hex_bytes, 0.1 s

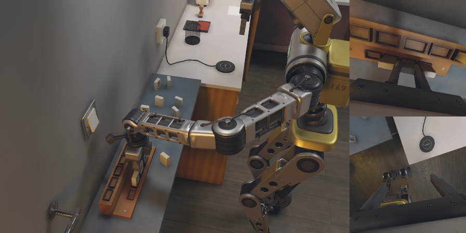R 295 701 1311, 0 100 0, 31 0 95, 110. L -117 930 752, 0 100 0, 22 0 98, 32. Camera 983, 0 68 73, 100 -1 0

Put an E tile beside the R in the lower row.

80080080080080080000080080080C800800800C93
